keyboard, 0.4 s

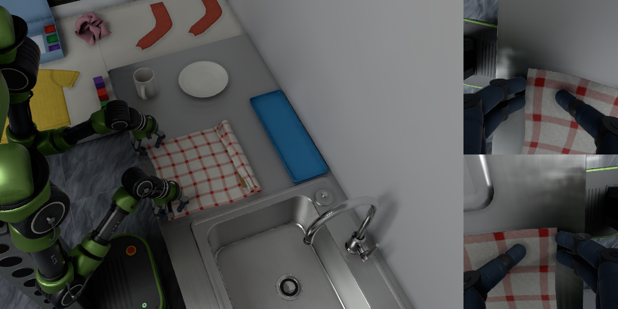R -206 1317 674, 1 100 0, -94 1 -34, 32, tips 0 -25 146, 12 24 147, -12 24 146. L -302 1317 930, 0 100 0, 89 0 45, 32, tips 0 25 145, 12 -24 147, -12 -24 147. Base. Camera 1334, -1 83 56, 100 1 0

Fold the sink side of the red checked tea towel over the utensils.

R> d3 w1 x15 thumb 0 4 0 index 0 -4 0 middle 0 -3 0 L> d4 w1 x15 thumb 0 -3 0 index 0 4 0 middle 0 4 0
